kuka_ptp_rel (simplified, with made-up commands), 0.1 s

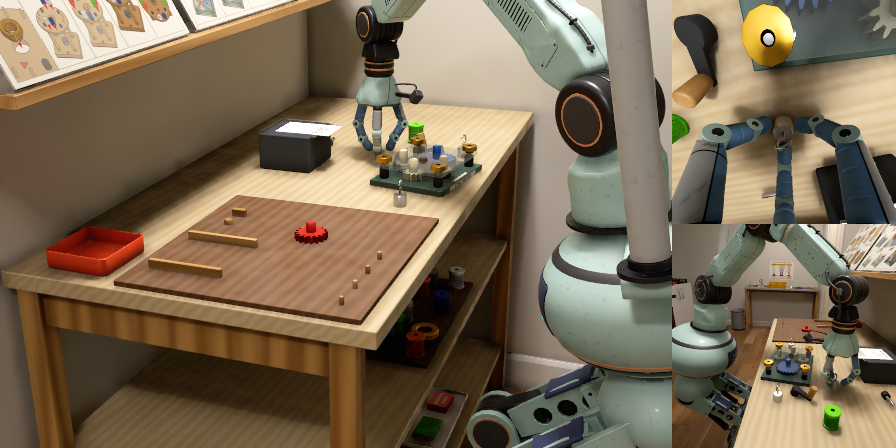R joints 39 36 82 9 53 -86, 429 -360 27, 0 0 -100, 74 67 0, 30, tips 0 -24 146, 19 11 146, -20 12 146. Torso joints 155. Base. Camera -100 1387 554, 32 -88 -36, -94 -33 -1

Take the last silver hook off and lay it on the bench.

PTP_REL {A1 0.29, A2 -1.20, A3 0.01, A4 -0.08, A5 1.22, A6 5.58}
GRIP(40.5)
SET_thumb({thumb_x 0.0, thumb_y 0.2, thumb_z 1.0})
